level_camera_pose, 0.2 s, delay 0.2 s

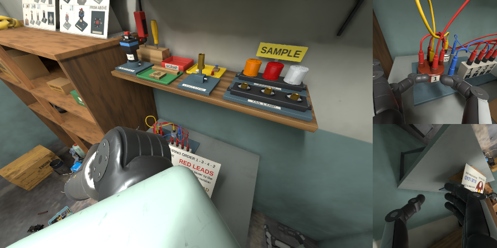R 323 618 85, -28 67 69, -95 -8 -30, 40, tips 0 -30 145, 23 28 147, 0 28 147, -23 28 147. L -262 692 605, 72 22 66, 68 0 -73, 19, tips 0 19 128, 23 -103 129, 0 -18 130, -23 -103 129. Base. Head 61 43. Camera 811, 0 68 73, 100 0 0
R581655271472567569405492470040t500500500i500500500m500500500r500500500 L435673401572522566568500427019t500500500i500500500m500500500r500500500 B500500500 E500500

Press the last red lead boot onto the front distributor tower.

L433672399571522566568500427019r500501501 E499500
